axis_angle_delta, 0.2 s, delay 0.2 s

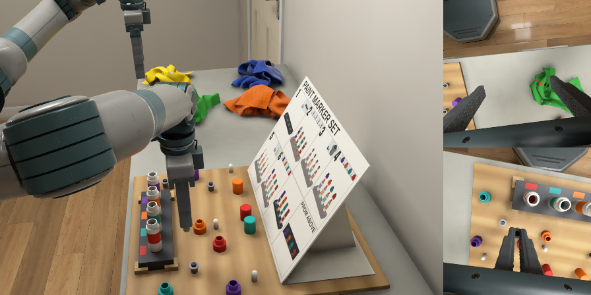R 524 -182 124, 1 0 -100, 2 100 0, 9. L 456 396 243, 0 0 -100, 0 100 0, 128. Camera 496 -974 746, 12 86 -50, 99 -16 -4

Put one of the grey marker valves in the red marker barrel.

right position: -6.6 2.0 2.7; rotation: -0.03 1.00 -0.02 0.6; gripper: 0.0
left position: 0.0 0.0 0.0; rotation: 0.58 -0.79 -0.17 0.1
